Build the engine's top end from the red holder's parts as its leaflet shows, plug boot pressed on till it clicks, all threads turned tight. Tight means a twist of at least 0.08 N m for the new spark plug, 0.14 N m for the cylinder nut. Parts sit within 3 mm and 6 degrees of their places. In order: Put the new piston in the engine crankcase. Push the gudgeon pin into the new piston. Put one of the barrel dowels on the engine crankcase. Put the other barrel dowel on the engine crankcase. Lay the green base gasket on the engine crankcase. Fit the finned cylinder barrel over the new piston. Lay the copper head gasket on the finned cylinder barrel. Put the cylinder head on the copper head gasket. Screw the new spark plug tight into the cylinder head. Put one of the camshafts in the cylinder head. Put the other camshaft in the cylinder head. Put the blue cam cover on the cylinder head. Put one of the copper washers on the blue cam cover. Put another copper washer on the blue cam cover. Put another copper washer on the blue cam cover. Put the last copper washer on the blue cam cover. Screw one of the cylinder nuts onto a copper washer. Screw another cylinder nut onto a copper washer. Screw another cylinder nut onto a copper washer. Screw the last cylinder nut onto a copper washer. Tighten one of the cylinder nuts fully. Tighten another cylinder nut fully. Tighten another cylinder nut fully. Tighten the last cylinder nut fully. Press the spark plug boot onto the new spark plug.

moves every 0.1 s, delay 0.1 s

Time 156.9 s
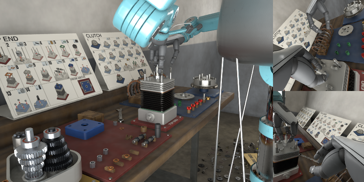C513 R531529524486586451402482495021t515529625i521565625m504565625e611476505 L517533483501600500545500411008t516469624i516436625m506457574e508496393

L501501500499449500500e544515531
L501501500499449501500e538507536
L501501500498452501500
L502501500498468500500
L502501499499487500500
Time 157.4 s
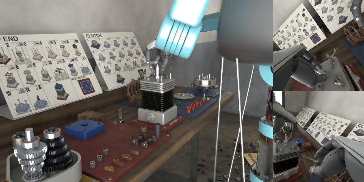C513 R531529524486586451402481495021t515529625i521565625m504565625e611476505 L517533483501600501598500480008t516469624i516436625m506457574e527500408

L501500499
hold
Lt500499500i500502500
L500501500t499496500i500505500
hold
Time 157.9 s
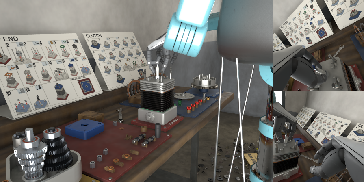C513 R531529524486586451402481495021t515529625i521565625m504565625e611476505 L517533483500600500599500486007t516469624i516437625m506457574e527500409

L499500499t500496500i501505500
Lt500496500i500505500
Li500500499
L500500500500501500500t500498500i500499499
L500500500500504500500t500496499i501507498
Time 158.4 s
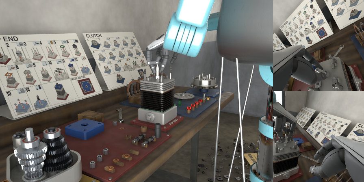C513 R531529524486586451402481495021t515529625i521565625m504565625e611476505 L517533483500600500599500485000t515464624i516441626m506457574e527500409

L500500500500508500500t501491496i502514496m500500497
L500500500500516500500t502486494i503518494
L500501499500525500500i503516494m500500497e478499482
L501500499500537500500m500500497
L500500500500547500500m500500497
